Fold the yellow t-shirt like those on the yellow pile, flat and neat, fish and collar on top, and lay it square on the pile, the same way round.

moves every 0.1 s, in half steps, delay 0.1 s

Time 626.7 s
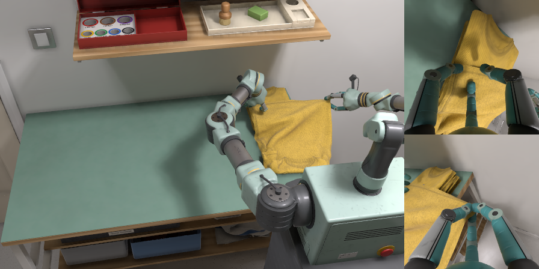C545 R636787596435547559569569522000t500496648i505504648m490507648e697726502 L557783584521585549534447578038t500527647i523487647m477486647e514732491

hold
hold
hold
Li501498501
hold
hold
hold
L497500496
Lm498499500
hold
hold
Li502497502
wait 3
L497502494t500494499i495502500m504502500
R495496497 L497502494500498498500t500494500i495503500
L497504492t500495500i495503500m504502500
R493496497 Lt500495500i494502499m504502500
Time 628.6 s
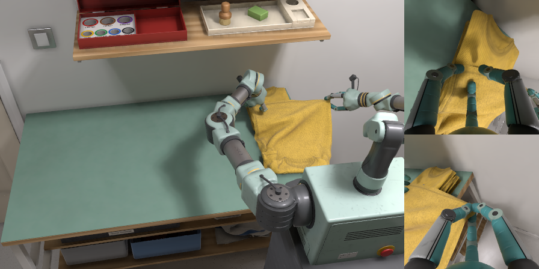C545 R636787596435547559569569522000t500496648i505504648m490507648e697726502 L556784583520585549533447578031t500522646i521489647m478488646e513732491

R493496497 L497502492t500495500i494502500m504502500
R493496497 Lt500495500m504501500
R493496495 L497502492t500495500i495502500m505501500
R493496495 Lt500495500i495502500m505501500
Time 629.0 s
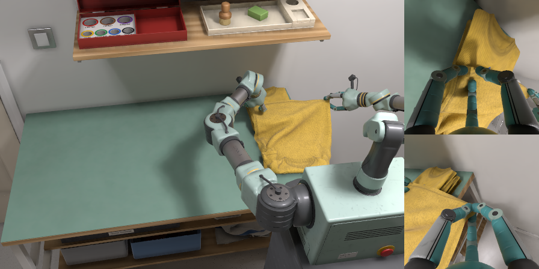C545 R635787596435547559569569522000t500496648i505504648m490507648e697726502 L556784583521585549532447578020t500516647i515493647m481491646e512733490

R493496495 Lt500495500i495502500m505501500
R493496497 L497502494t500495500i495502500m505501500
R491498497 L497502492t500495500i495502500m505501500
R491498497 Lt500495500i495502500m505501500
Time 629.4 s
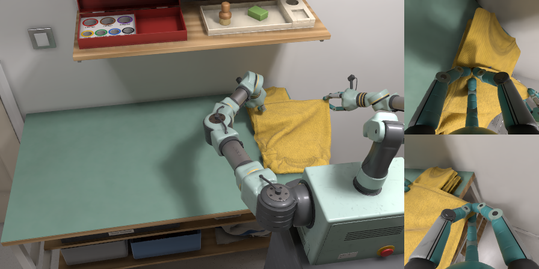C545 R634787596435547559569569522000t500496648i505504648m490507648e697726502 L556784582521585549532447578009t500510647i510496647m485493647e512733490

R491498496 Lt500495500i494502500m505501500
R491496496 L497500494t500494499i494502499m505501500
Lt500493499i493502499m505501500
R493496497 Lm506502500
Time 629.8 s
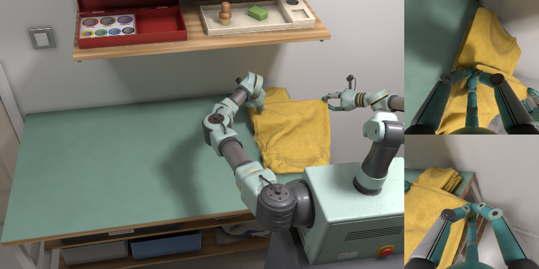C545 R633787595435547559569569522000t500496648i505504648m490507648e697726502 L556785582521585549532447578001t500506648i507498648m489495647e511733490

R493496497 Li493502498m507502499
Lm508503499
R493496497 Lt500493497m505502498
Lt500483491i480509488m517509489
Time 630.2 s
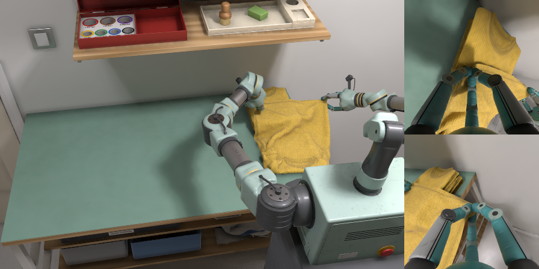C545 R632787595435547559569569522000t500496648i505504648m490507648e696726503 L556784582521585549533447578000t500506649i508498650m491496649e511733490

L498504498500500500500t500474484i469516476m528515478
R497498496 Lt500469478i463519466m534519469
Li463519467m534518470
hold
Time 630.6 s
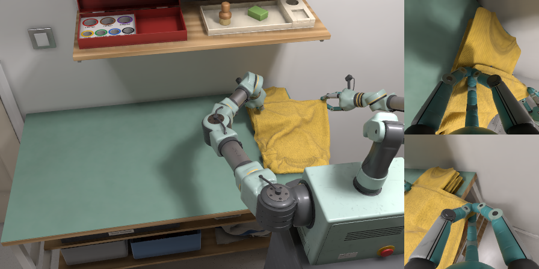C545 R632786595435547559569569522000t500496648i505504648m490507648e696726503 L556784582521585549533447578000t500504648i507498649m492497648e511733490

Lm531516472
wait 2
R496496499 L499498496
R494494501 L497492496
R490492502 L495488497
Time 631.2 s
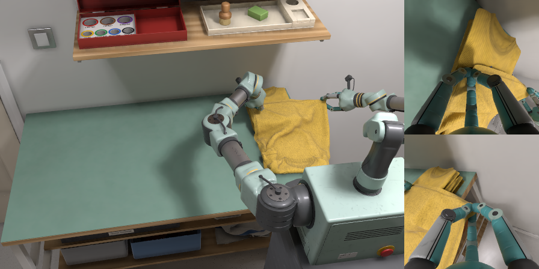C545 R632787595435547559569569522000t500496648i505504648m490507648e696726503 L556784582521585549533447578000t500504648i506497649m495496647e511733490

R488490502 L492482499
R484490501 L488480500
R484490501 L486480501502500500500
R484490501 L482484501504502499500
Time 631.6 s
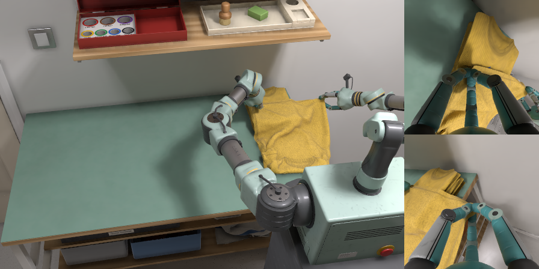C545 R630786596435547559569569522000t500496648i505504648m490507648e695725503 L554782582521585549533447578000t500503648i506496649m495496647e510732490

R486490502 L482486501506502499500
R488492502 L482490503
R490494502 L484494501504500497500
R494494499 L488496500504500497500
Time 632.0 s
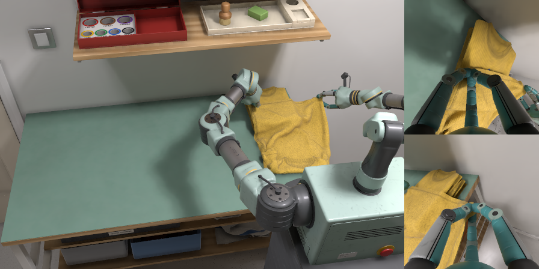C545 R628785597435547559569569522000t500496648i505504648m490507648e693725504 L552780583522583551533445577000t500503648i506496649m494496647e508731489

hold
Lt500501499i498501498m501501500
Lm501500500
Lt500501498i498500497m501500499
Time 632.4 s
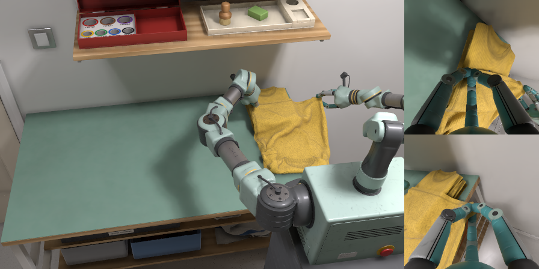C545 R627784597435547559569569522000t500496648i505504648m490507648e692724505 L550780583523582552533443576000t500506648i507496649m493496648e507732488

Lt500498498i495501497m503500498
Lt500496497i493502496m506502497
Li492503496m506502497
hold
Lt500496498
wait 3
L502494498502504502500t500497498i493503496
L504490497507510503500t500502499i498499498m500499499
L506488497511516504500t500516501i511492500m488492501
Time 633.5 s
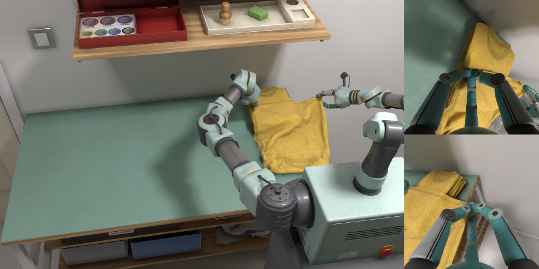C545 R627785597435547559569569522000t500496648i505504648m490507648e692724505 L550780583523582552533443576000t500506647i507496648m493496647e507732488

L506486497515520503500t500521500i521487500m479487500
L508486497517524503500t500522500i521488500m479488500
L508484497521526504500t500515499
L510486498523528506500m494497500
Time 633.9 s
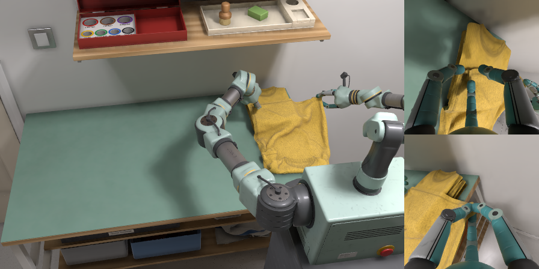C545 R627785597435547559569569522000t500496648i505504648m490507648e692724505 L552778584527579555542439567038t500527647i523486647m476486647e505733487

L510486498524530508500t500503500
L510490498526530508500i501500500
L510492498528532509500t500499500
L514496498528532509500i499501500m501501500
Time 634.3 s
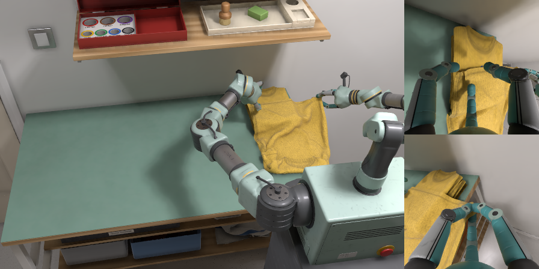C545 R627785597435547559569569522000t500496648i505504648m490507648e692724505 L554776584533572561555433550052t500534646i529482647m471483647e502735485

L512498498528532511500
L512500498528530511500
L512500498530530511500
L512500498528528509500
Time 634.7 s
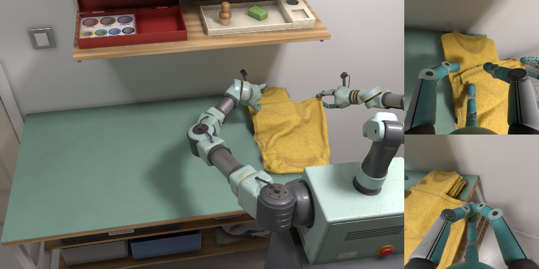C545 R627785597435547559569569522000t500496648i505504648m490507648e692724505 L556776584541564565567430526050t500534646i528483647m471483647e499739483

L510500498526526510500
L508500499524522508500
L508500499522520508500
L506500499519516507500
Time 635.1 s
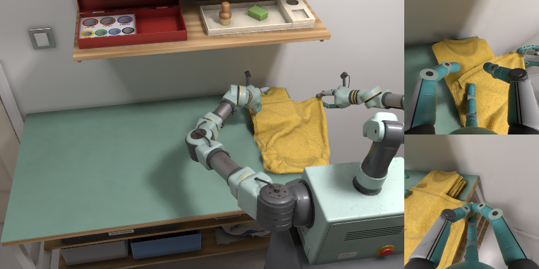C545 R627785597435547559569569522000t500496648i505504648m490507648e692724505 L558776585548556567573432504050t500534646i528483647m472483647e498743481

L506500499516514507500
L504500497511508504500
hold
hold
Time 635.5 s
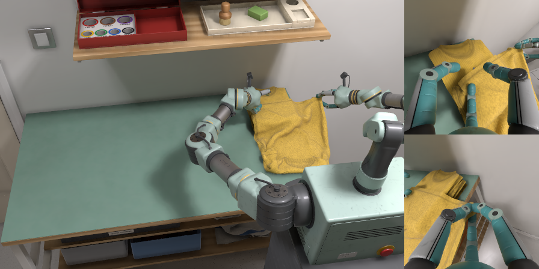C545 R627785597435547559569569522000t500496648i505504648m490507648e692724505 L559777585552551568576436491050t500534646i528483647m472483647e498745481

hold
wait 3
L501500496
L501502496
L501502496
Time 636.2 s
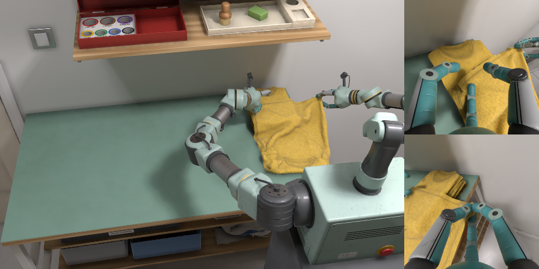C545 R627785597435547559569569522000t500496648i505504648m490507648e692724505 L559777585552551569576436490050t500534646i528483647m472483647e498745481

L501502496
L499502496
L499504496
hold
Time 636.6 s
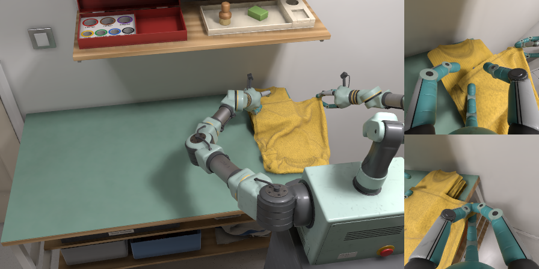C545 R627785597435547559569569522000t500496648i505504648m490507648e692724505 L560778585552551569576436490050t500534646i528483647m472483647e498746481

L501502496
L501504496
Lm499499500
L502506498500500498500
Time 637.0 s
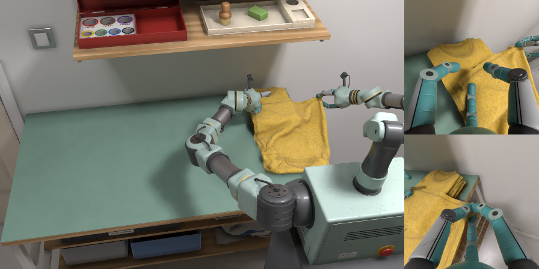C545 R627784597435547559569569522000t500496648i505504648m490507648e692724505 L560778585552551569576436490049t500534646i528483647m473485647e498746480

L500496498500500500500m497498500
hold
Lm496497501
Lm496497501
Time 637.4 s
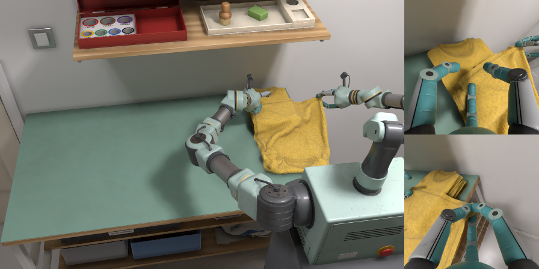C545 R627785597435547559569569522000t500496648i505504648m490507648e692725505 L559778585552551568576436490049t500534646i528483647m473485646e499746481

hold
L501498496
Lm497497500
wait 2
L497498496500500498500m496497501
L495498497
L493498497
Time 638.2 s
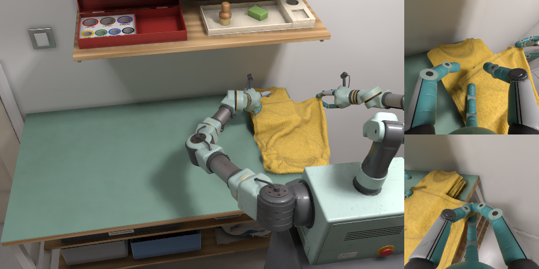C545 R627785597435547559569569522000t500496648i505504648m490507648e692725505 L560778585552551568576435490050t500534646i528483647m472484646e499746481

L491500496
L489500496
L489500496
L487498496m497496501
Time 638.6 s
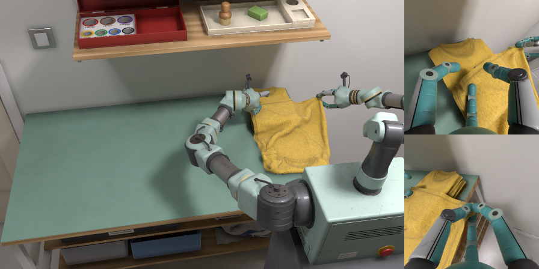C545 R627784597435547559569569522000t500496648i505504648m490507648e692725505 L558778585552551568575435490050t500534646i528483647m471485647e498746480

L487500496
L485500497
L485500497m498495500
L485500497m499495500
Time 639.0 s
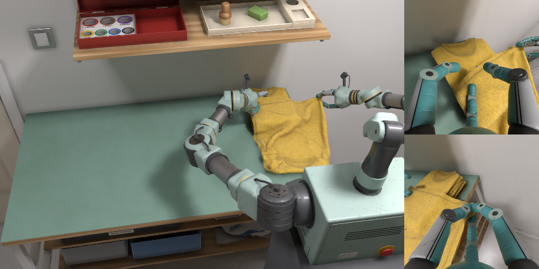C545 R627784597435547559569569522000t500496648i505504648m490507648e692725505 L557778585553551568575435491051t500534646i528483647m470485647e497746480

L485500497
L487500496
L487500496m499494501
L487500496
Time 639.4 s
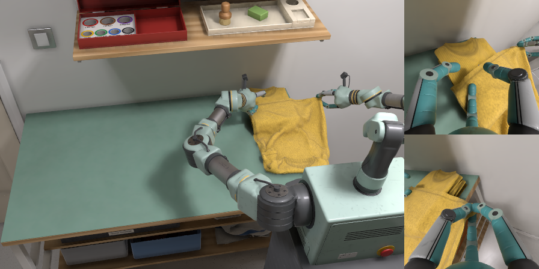C545 R627785597435547559569569522000t500496648i505504648m490507648e692725505 L555778585553551568575435491050t500534646i528483647m471485646e497746479

L487500496
hold
L491500497
hold
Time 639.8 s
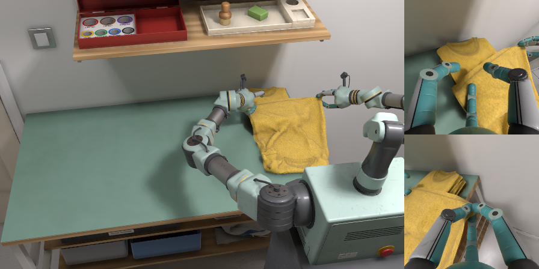C545 R627784597435547559569569522000t500496648i505504648m490507648e692725505 L553778585553551568575435491050t500534646i528483647m472484647e496746479

Lm498494500
hold
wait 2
Lm498493501
hold
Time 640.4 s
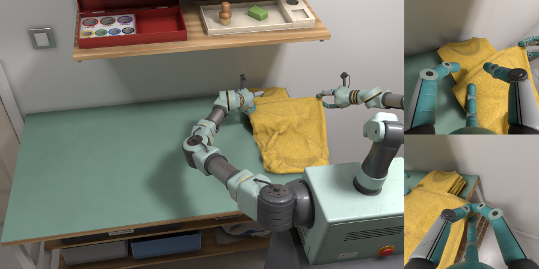C545 R627784597435547559569569522000t500496648i505504648m490507648e692725505 L553778585553551568575435491050t500534646i528483647m472484646e496747479

hold
L495500497
L493500495
L491500496
